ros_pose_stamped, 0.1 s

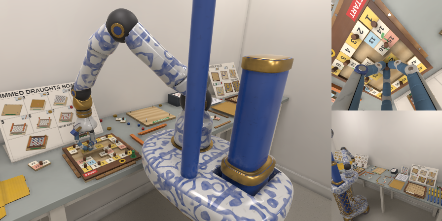R 414 263 55, 1 -2 -100, 98 19 0, 7, tips 0 -11 146, 10 6 146, -11 6 146. Base. Camera -388 562 542, 68 -64 -36, -67 -74 3
pose: {position: {x: 0.4137, y: 0.2632, z: 0.0552}, orientation: {x: 0.636, y: 0.772, z: -0.005, w: 0.009}}
gripper: {position: 0.0069}
thumb: {thumb_x: 0.0000, thumb_y: -0.0105, thumb_z: 0.1459}
index: {index_x: 0.0100, index_y: 0.0056, index_z: 0.1460}
middle: {middle_x: -0.0107, middle_y: 0.0061, middle_z: 0.1461}
base: {forward: 0.0000, left: 0.0000, turn_left: 0.000}

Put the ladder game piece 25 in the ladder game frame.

pose: {position: {x: 0.4135, y: 0.2625, z: 0.0489}, orientation: {x: 0.635, y: 0.772, z: -0.002, w: 0.009}}
gripper: {position: 0.0000}
thumb: {thumb_x: 0.0000, thumb_y: -0.0034, thumb_z: 0.1422}
index: {index_x: 0.0001, index_y: -0.0004, index_z: 0.1400}
middle: {middle_x: 0.0003, middle_y: 0.0001, middle_z: 0.1401}
base: {forward: -0.0001, left: 0.0000, turn_left: 0.000}
